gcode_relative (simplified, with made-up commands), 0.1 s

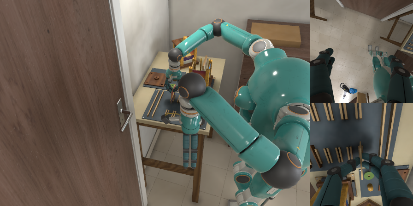R 468 -339 82, 6 -2 -100, 97 -24 7, 0, tips 0 -9 145, 12 7 146, -12 7 146. L 398 351 417, 0 -1 -100, 0 -100 1, 126, tips 0 75 145, 12 -74 147, -12 -74 147. Base. Camera 430 937 1111, 9 -74 -66, -100 -7 -5

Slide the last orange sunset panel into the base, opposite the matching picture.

T1 G91 G1 X0.0 Y0.0 Z5.5
